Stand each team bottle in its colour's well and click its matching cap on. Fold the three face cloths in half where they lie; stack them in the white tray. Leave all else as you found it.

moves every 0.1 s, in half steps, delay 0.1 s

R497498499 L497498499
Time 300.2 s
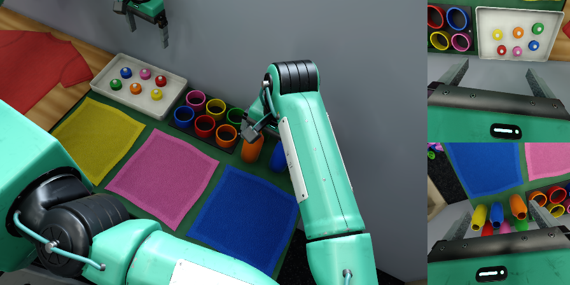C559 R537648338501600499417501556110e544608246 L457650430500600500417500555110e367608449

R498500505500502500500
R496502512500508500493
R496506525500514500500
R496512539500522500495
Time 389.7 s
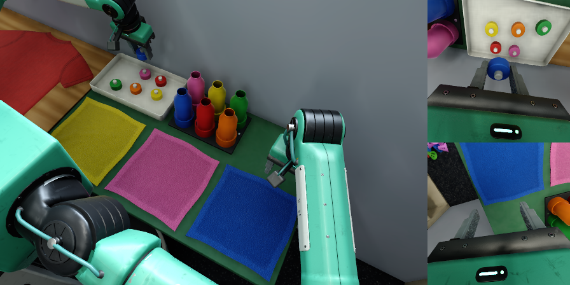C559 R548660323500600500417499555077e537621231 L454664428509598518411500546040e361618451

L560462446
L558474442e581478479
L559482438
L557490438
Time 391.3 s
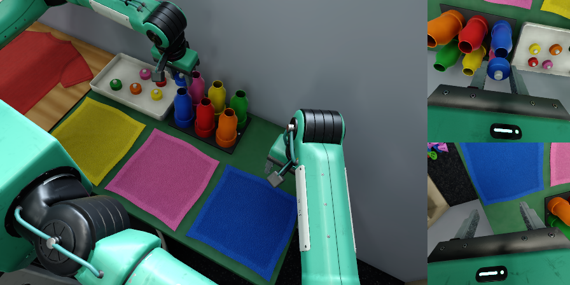C559 R548661323499600500417499555077e537620231 L483660399510598518411500546040e399613438

L496518501
L496528501
L494534502
L494532502
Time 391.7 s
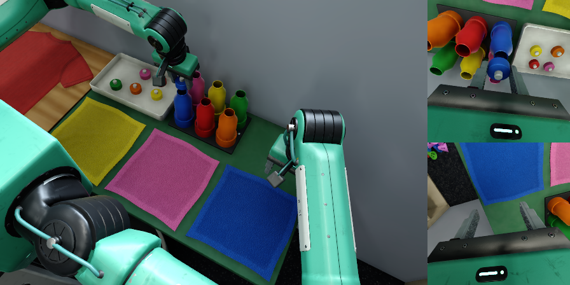C559 R548660323499600500417499555077e537620231 L483666399510598518411500546040e398616438

L494524500
L496512499
hold
hold
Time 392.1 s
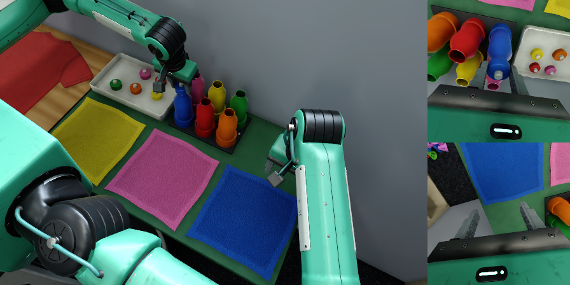C559 R548660323499600501417499555077e537620231 L482670399510598518411500546040e398618439

L497498499
hold
L497502499
L497506499
L497506499
L497506499
L496506499
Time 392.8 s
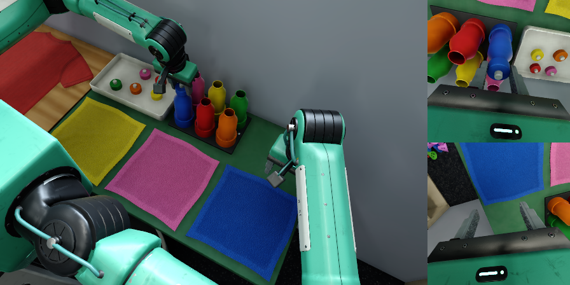C559 R548660323499600500417499555077e537620231 L482671399510598518411500546040e398619438

L496504501
L496504501
L497508499
L497510499
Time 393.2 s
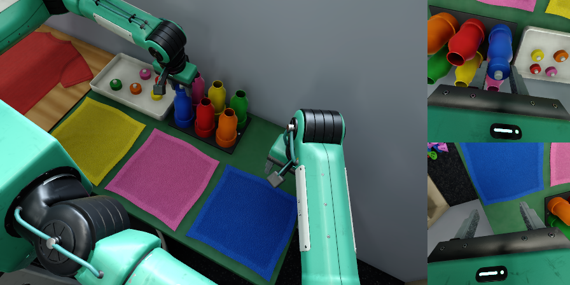C559 R548660323500600501417499555077e537620231 L482672399510598519411500546040e398620438

L498498501
hold
hold
L496498499
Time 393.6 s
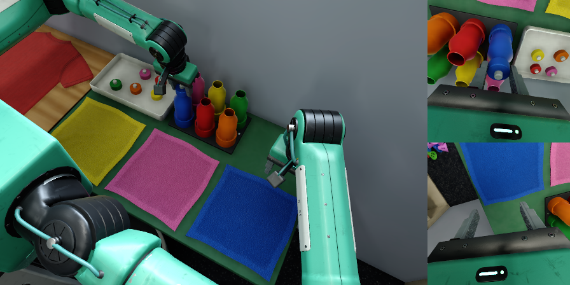C559 R548661323499600500417499555077e538620231 L483672399510598518411500546040e398620438

hold
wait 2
L497500499
L497504499
L497506499
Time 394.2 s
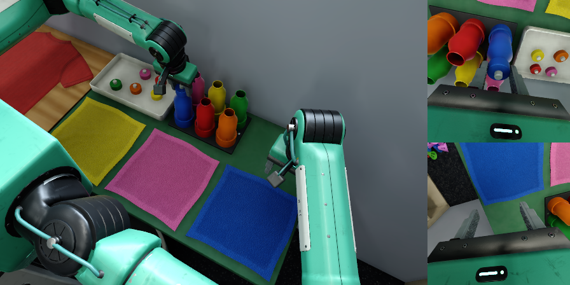C559 R548660323499600501417499555077e537620231 L482672399510598518411500546040e398620439

L496504499
L496504499
L498506501
L498506501
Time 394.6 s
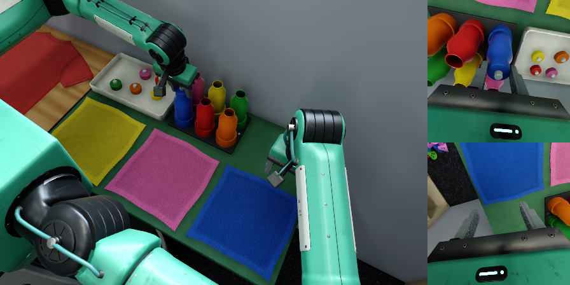C559 R548660323499600501417499555077e537620231 L482674399510598518411500546040e398621439

L497504499
L497504499
L497506499
hold
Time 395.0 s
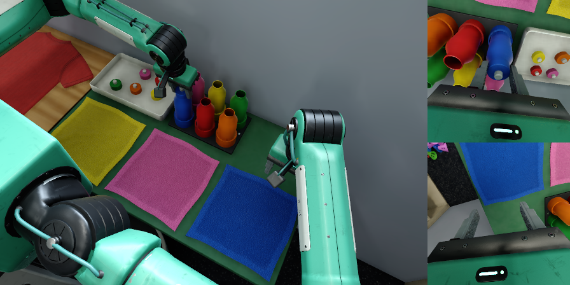C559 R548660323500600501417499555077e537620231 L482674399510598519411500546040e398621439

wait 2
L498504501
hold
L499504498
L497506497
L496504499
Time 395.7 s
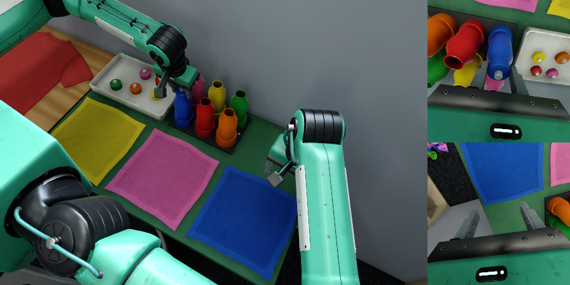C559 R548660323500600500417499555077e537620231 L482674399510598519411500546040e398621438

L494504500
hold
L496506501
L497506503
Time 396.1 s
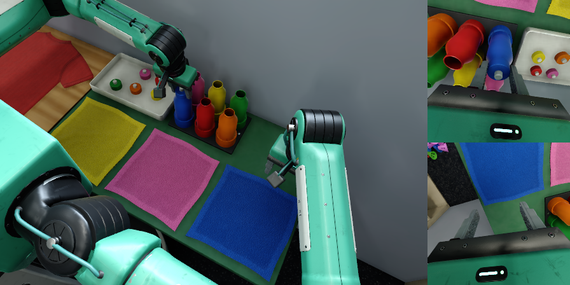C559 R548660322500600501417499555077e537620231 L482674399510598519411500547040e398621439

hold
L497504503
L501504502
hold
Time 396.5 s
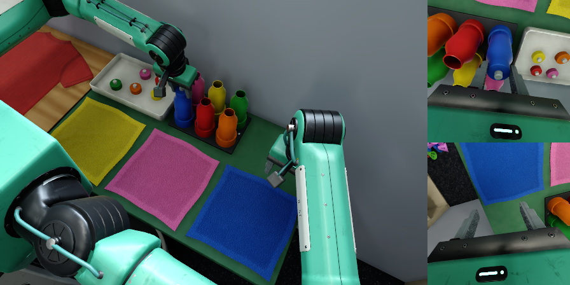C559 R548660323500600501417499555077e538620231 L482674400510598518411500547040e398622439

L500506500
L499506498
L499504496
L499504496
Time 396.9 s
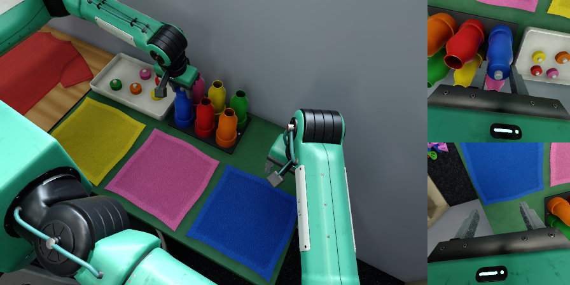C559 R548660323500600501417499555077e538620231 L483674399510598519411500546040e398621438

L497506497
L496506495
L494504496
L493504498
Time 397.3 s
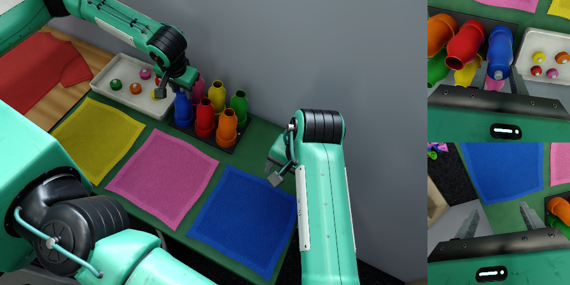C559 R548660323499600501417499555077e537620231 L482674399510598519411500546040e398621438

hold
L494506500
hold
L494504500
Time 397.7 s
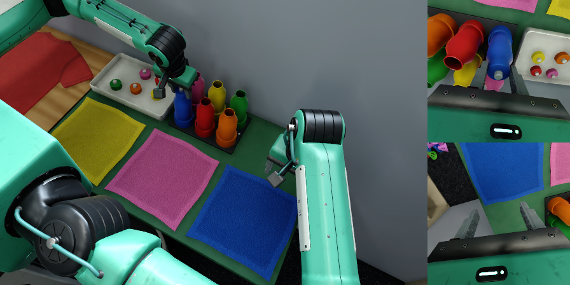C559 R548660323500600501417499555077e537620231 L482674399510598519411500546040e398622439

L494504500
L494506502
hold
L496506501
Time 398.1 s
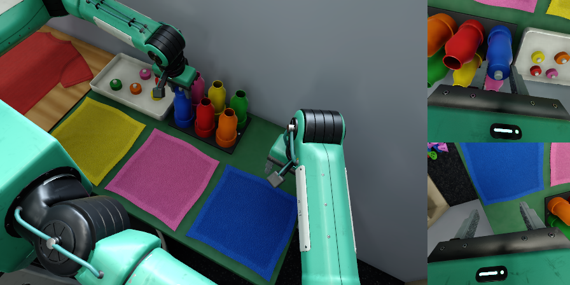C559 R548660322499600501417499555077e537620231 L482674399510598519411501546040e397622439

L497504503
L498506505
L499506503
L499504503
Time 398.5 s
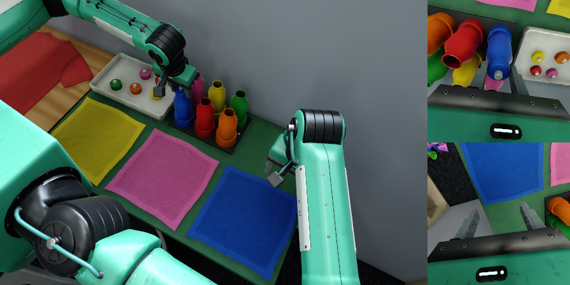C559 R548660323500600501417499555077e538620231 L482674400510598518411500547040e397622439

L501506502
hold
L500504500
L502504499
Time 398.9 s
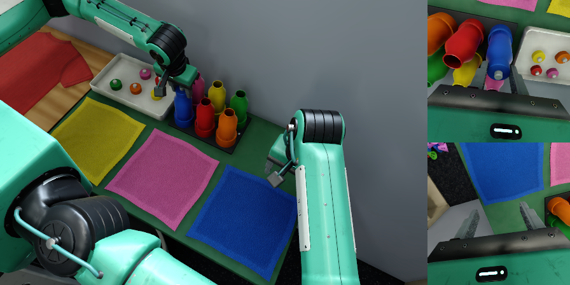C559 R548660323500600501417499555077e538620231 L482674400510598518411500547040e398622439

hold
L500506500
L499506498
L499506496
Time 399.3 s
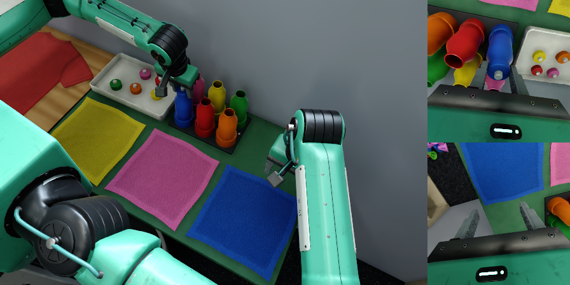C559 R548660323500600501417499555077e538620231 L483674400510598518411500546040e398622438

L497504497
L497504497
L499506496
L496506495
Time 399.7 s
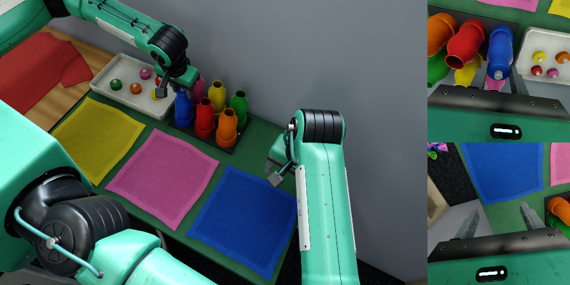C559 R548660323500600500417499555077e538620231 L483674399510598519411500546040e399622438

L494504496
hold
L497506497
L495504498
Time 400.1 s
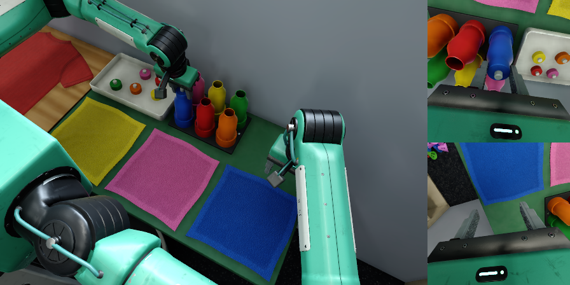C559 R548660323500600500417499555077e537620231 L483674399510598519411500546040e399622438

hold
L493506498
hold
L494504500
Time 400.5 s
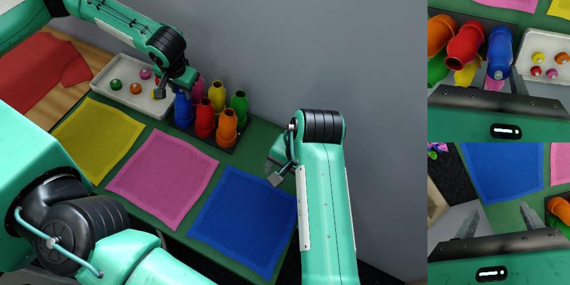C559 R548660323500600501417499555077e537620231 L482674399510598519411500546040e398622438

hold
L494506500
hold
L493504498
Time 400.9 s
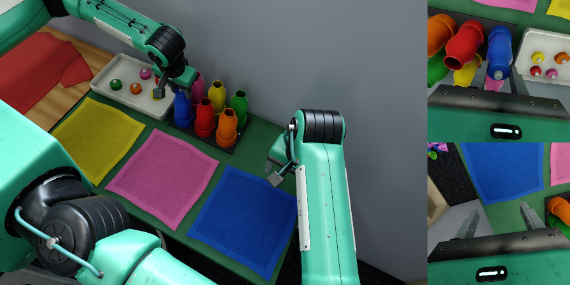C559 R548660323499600501417499555077e537620231 L482674399510598519411500546040e397622439

L494506500
L494506502
L495504504
L497506503
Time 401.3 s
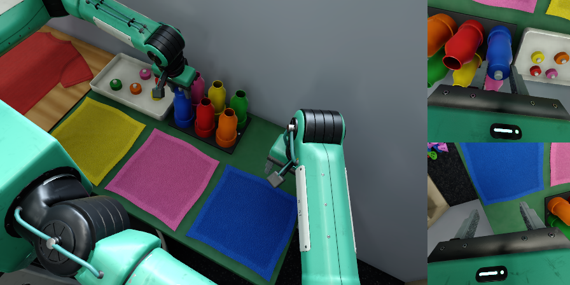C559 R548660323499600501417499555077e537620231 L482674400510598518411501546040e397622439

hold
L496504501
L497506503
L499506504
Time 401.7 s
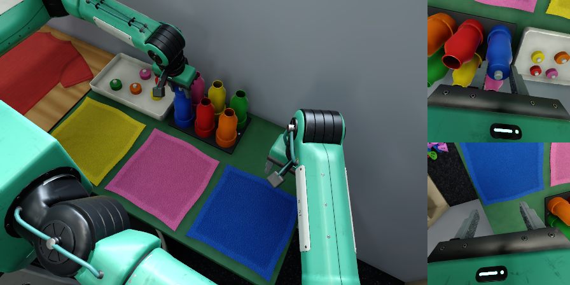C559 R548660323500600501417499555077e538620231 L482674400510598518411501547040e397622439

hold
L498504501
L500504500
L501506502
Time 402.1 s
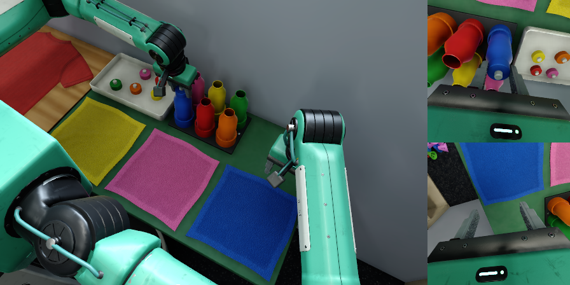C559 R548660323500600501417499555077e538620231 L482674400510598518411500547040e397622439

L501506502
L500504500
hold
L499506498
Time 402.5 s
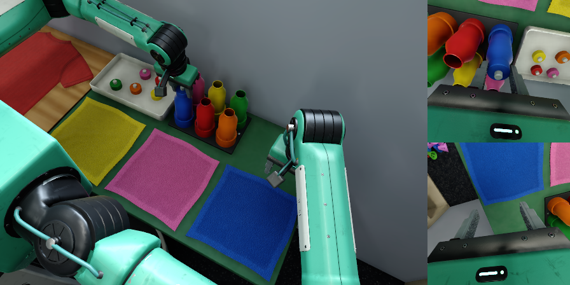C559 R548660323500600501417499555077e538620231 L483674400510598518411500547040e398622439

L501506497
L499504498
hold
L497506497
hold
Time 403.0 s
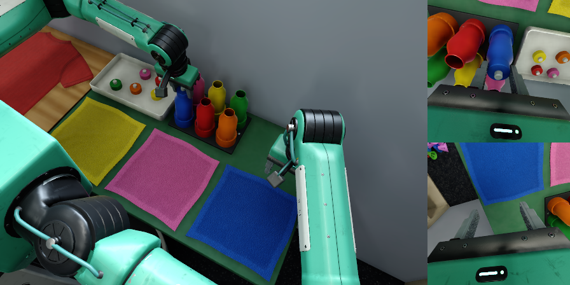C559 R548660323500600501417499555077e538620231 L483674400510598519411500546040e398622438

L496504495
hold
L497504497
L495506498
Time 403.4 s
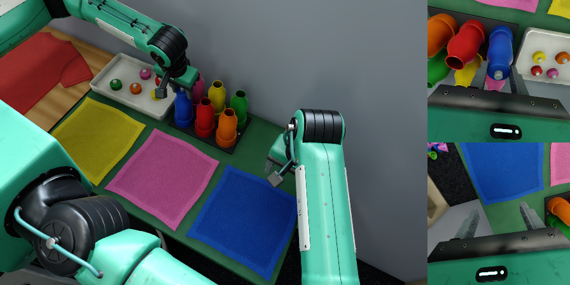C559 R548660323499600500417499555077e537620231 L483674399510598519411500546040e399622438

L495506498
L495504498
L494504500
hold
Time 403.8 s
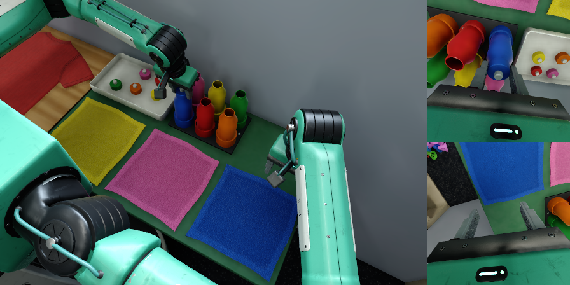C559 R548660323499600501417499555077e537620231 L482674399510598519411500546040e398622438

L494506502
L496504501
hold
L498506501500502500500
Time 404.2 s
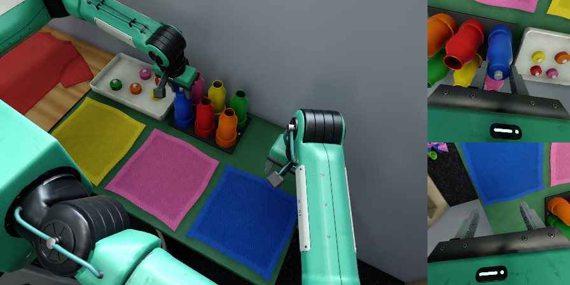C559 R548660323500600501417499555077e537620231 L482674399510598519411500546040e398622439

L498506501500506500500
L496504501500502500500
L496504501500496500500
L498506501500492500500
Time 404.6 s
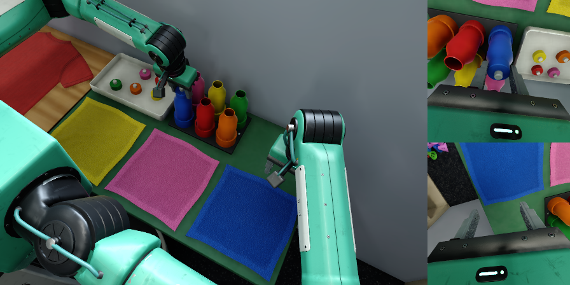C559 R548660323500600501417499555077e538620231 L482674399510598519412500547040e398622439

L498506501500496500500
L498504501500504500500
L498504501500508500500
L497506499
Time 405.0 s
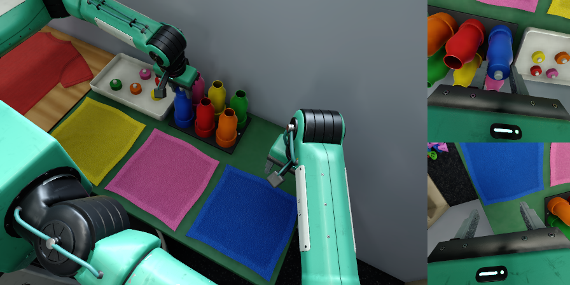C559 R548660323500600501417499555077e538620231 L482674399510598519412500548040e398622439

L497506499500498500500
L497504499498492501500
hold
L496506499500502500500
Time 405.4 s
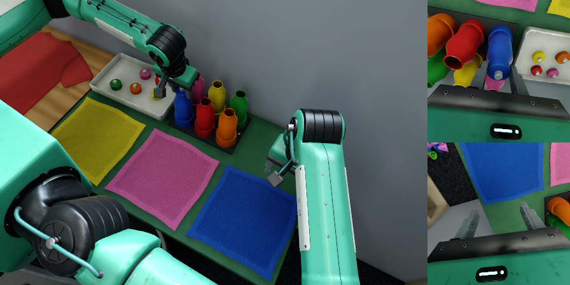C559 R548660323500600500417499555077e537620231 L482674399510598518411500545040e398623438

L497506497500506500500
L495504498500506500500
L496504499500500500500
L496506501498494501500
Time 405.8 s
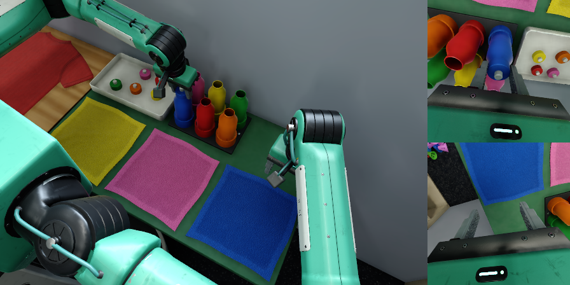C559 R548660323499600501417499555077e537620231 L482674399511598519412500548040e398623439

L496504501498494501500
L496504501500498500500
L496506501500504500500
L496506501500508500500
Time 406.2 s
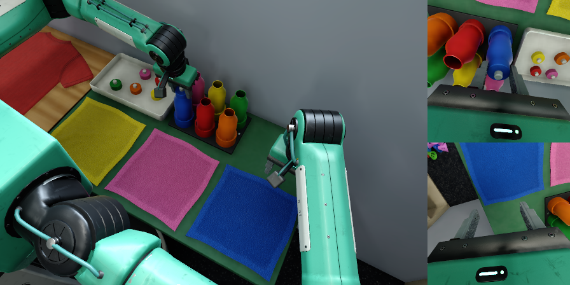C559 R548660323499600501417499555077e537620231 L482674399510598519411500546040e398623439

L499504503500504500500
L499504503500496500500
L500506500500492500500
L500506500500496500500
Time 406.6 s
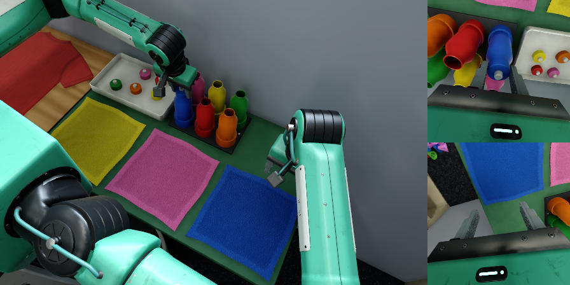C559 R548660323500600501417499555077e538620231 L482674400510598518411500546040e398623439

L499504498500504500500
L499504498500508500500
L499506498
L497504497500496500500
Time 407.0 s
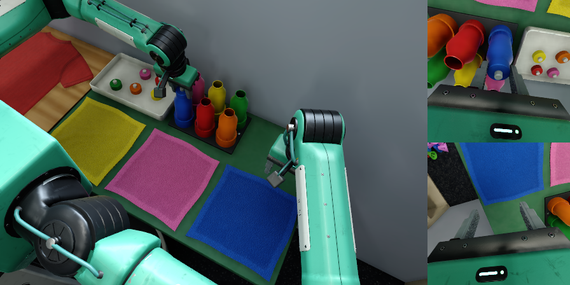C559 R548660323500600500417499555077e538620231 L483674399510598519412500548040e398623438

L495504498500492500500
L495506498
L495504498497502499500
L496504499497508499500
